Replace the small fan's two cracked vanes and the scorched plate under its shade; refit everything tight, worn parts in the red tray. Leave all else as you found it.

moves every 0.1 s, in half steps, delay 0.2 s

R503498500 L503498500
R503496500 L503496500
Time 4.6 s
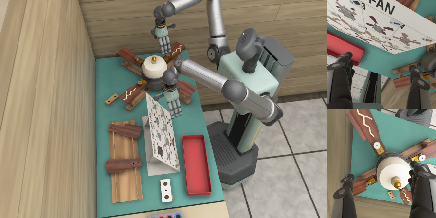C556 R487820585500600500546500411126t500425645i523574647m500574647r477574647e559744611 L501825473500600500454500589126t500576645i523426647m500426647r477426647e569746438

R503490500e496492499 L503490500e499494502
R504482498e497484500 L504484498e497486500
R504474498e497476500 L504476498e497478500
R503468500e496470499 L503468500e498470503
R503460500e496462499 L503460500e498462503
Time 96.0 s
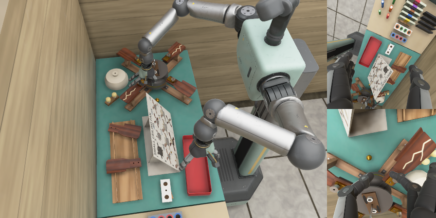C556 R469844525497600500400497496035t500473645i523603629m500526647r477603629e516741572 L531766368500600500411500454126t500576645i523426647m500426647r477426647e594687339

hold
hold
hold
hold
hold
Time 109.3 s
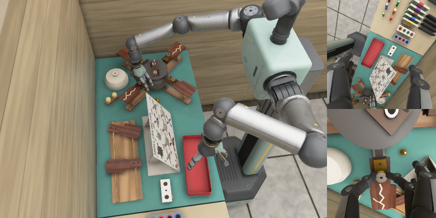C556 R455854537507600497585493448019t500480644i523578645m500517645r477579644e517754552 L536766369500600500411500453126t500576645i523426647m500426647r477426647e603687340

R498494489500382500500
R501496488498384499500
R503496490498382499500
R504496491498382499500
R506496492498382499500e495468506
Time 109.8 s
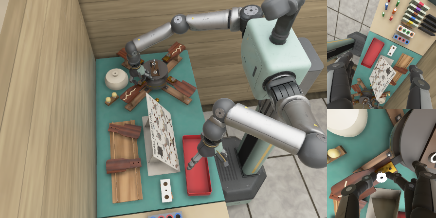C556 R454854536506600504587493550019t500481644i523578645m500517646r477579644e515749548 L536766369500600500412500453126t500576645i523426647m500426647r477426647e603688340

R507496493500382497500
R511496495500392497500t500510497m500485495
R510498497500420500500t500502499m500496499
R510498500500450500500t500499500m500501500
R509498501500476500500
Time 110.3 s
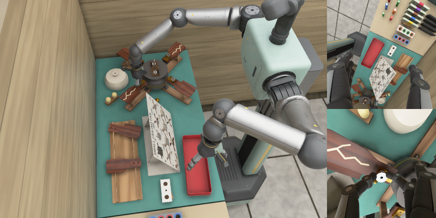C556 R453853535500600507502493600020t500480644i523578645m500518646r477579644e514741551 L536766368500600501412500453126t500576645i523426647m500426647r477426647e604687340

hold
Rt500499500m500500499
Rt500497499m500502499
Rm500503499
R504498501500522500500
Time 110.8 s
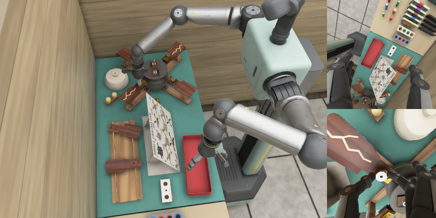C556 R454853535499600507487493599025t500477645i523578645m500520646r477579644e514739553 L536766368500600501412500453126t500576645i523426647m500426647r477426647e604687340

R503498500500566500500t500499500m500501500
R502498501499600502500i500503499r500503499
R503498500499612502500t500500501i500513493m500501501r500512493
R502498501499612502500t500499501i500516491m500502501r500516491
R503498500499612502500i500515491r500516490
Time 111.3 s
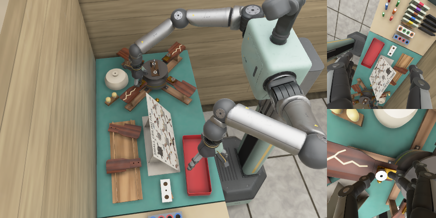C556 R454853535503600506549493587030t500475644i523582643m500523646r477583643e514744550 L536766368500600501412500453126t500576645i523426647m500426647r477426647e604687340

R504498501502612501500i500512491r500511492
R504498501502612501500i500509493r500507494
R504498498499614502500i500504497
R504500501499614502500i500504496
R505498504500612503500i500503497
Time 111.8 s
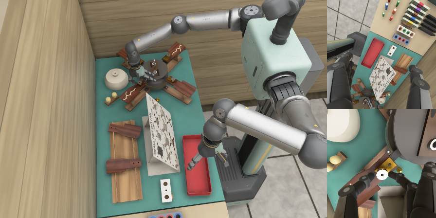C556 R454853535507600501599493511032t500474645i523598633m500524646r477598633e515750547 L536766368500600501412500453126t500576645i523426647m500426647r477426647e604687340

R506498502500610503500
R504498501499612502500r500504496
R506500499499614502500
R504498501500614500500
R504498501499614502500
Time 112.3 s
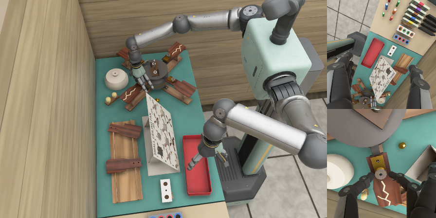C556 R454853535503600494550493414032t500474645i523602629m500524646r477599633e518755555 L536766368500600501412500453126t500576645i523426647m500426647r477426647e604687340

R506498499499612502500
R504500501499614502500
R503498500499614502500
R503498500500614503500
R504498498500612503500
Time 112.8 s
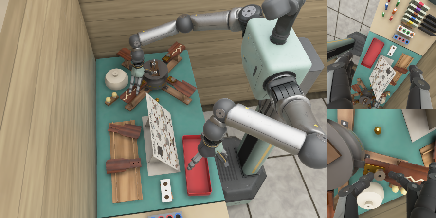C556 R454853535497600494449493415032t500474645i523602629m500524646r477598633e523761562 L536766368500600501412500453126t500576645i523426647m500426647r477426647e604687340

R504498498499614502500
R503498500499612502500
R501498498499614502500
R503498500499614502500
R502498501500612500500r500504496
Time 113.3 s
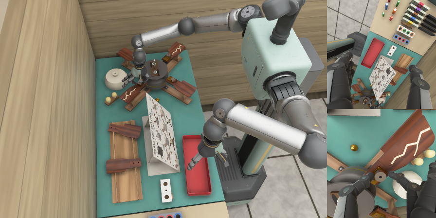C556 R454853535493600500400493503032t500474645i523602629m500524646r477598633e525766562 L536766368500600500412500453126t500576645i523426647m500426647r477426647e604687340

R503498500500598500500t500503500m500497500
R503496500502570501500t500505500m500496500
R502498501500542503500m500496500
Rt500505500m500496500
R503498502500504500500t500505500m500501500
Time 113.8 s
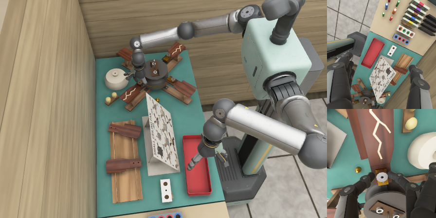C556 R454853535495600505430493571026t500477645i523602629m500521646r477598633e525768557 L536766368500600501412500453126t500576645i523426647m500426647r477426647e604687340

Rt500502500m500499500
Rt500504499i500499501m500492498r500504497
R504498501500478500500t500506498i500494505m500487496r500499500
R503498502500434500500m500488496r500496503e498488513
R503498502500398500500t500507497i500494505m500488496r500494505
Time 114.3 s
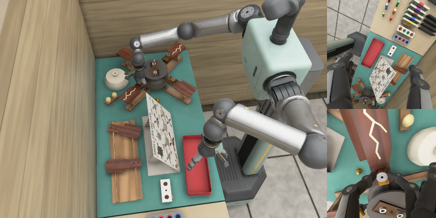C556 R454853535495600505428493569021t500480645i523601631m500519646r477599632e525768558 L536766368500600501412500453126t500576645i523426647m500426647r477426647e604687340

R503498502501388498500t500509497i500494505m500487496r500493505
R503498502500386497500t500511496i500493505m500486495r500493505
R502498504500386497500t500513495i500493505m500484494r500494504
R499498504498384499500t500515495i500493504m500482493r500494504
R499498504500384500500t500516494i500493504m500480492r500495503
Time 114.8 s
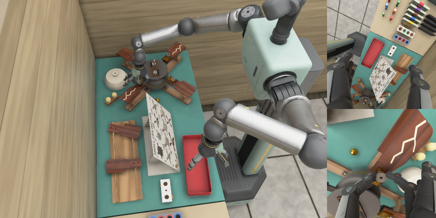C556 R455853535494600499401494486019t500480645i523592638m500517646r477590639e525765562 L536766368500600501412500453126t500576645i523426647m500426647r477426647e604687340

R498498503500386500500i500494503m500480491
R495498504498384499500i500494503
R493498503498386499500i500494503r500498501
R493498500500386500500
R491498499499386502500
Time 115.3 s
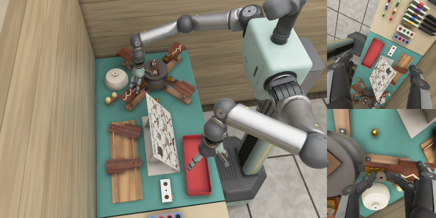C556 R456853535500600493475494403019t500480645i523581643m500516646r477584643e522759561 L536766368500600500412500453126t500576645i523426647m500426647r477426647e603687340

R492498497497386500500i500498501m500480492r500498501
R492496494498386499500
R492498494500386500500
R493498493499386502500
R495496489497384500500
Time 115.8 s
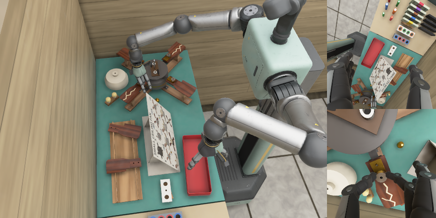C556 R456853536506600495565493424019t500480645i523579645m500517646r477582644e518755554 L536766369500600500412500453126t500576645i523426647m500426647r477426647e603687340

R498496489498384499500
R498496489500386500500e490480480
R501496488500384500500
R504498488498386499500
R505498489498384499500
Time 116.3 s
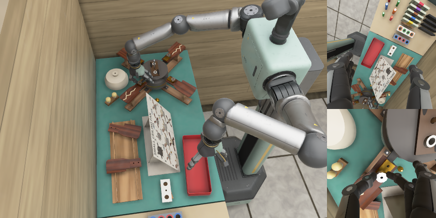C556 R454853537507600503595493530019t500481644i523578645m500518646r477582644e515749548 L536766369500600500412500453126t500576645i523426647m500426647r477426647e603688340

R507498490498384499500
R507498493500384497500
R509498494500384497500
R510498497500400497500t500509497m500487496r500499500
R510498500500428497500t500501500m500499500r500499500
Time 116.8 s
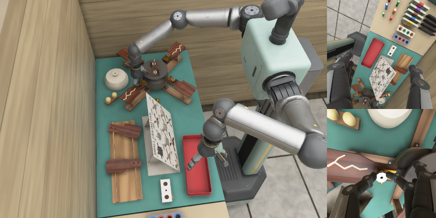C556 R453853535501600507518493598019t500481644i523578645m500518646r477582644e514742551 L536766368500600500412500453126t500576645i523426647m500426647r477426647e604688340

R510500500500460500500t500499500m500501500r500501500
R509500501500482500500r500501500
Rt500499499m500500499
hold
Rt500496499m500503499
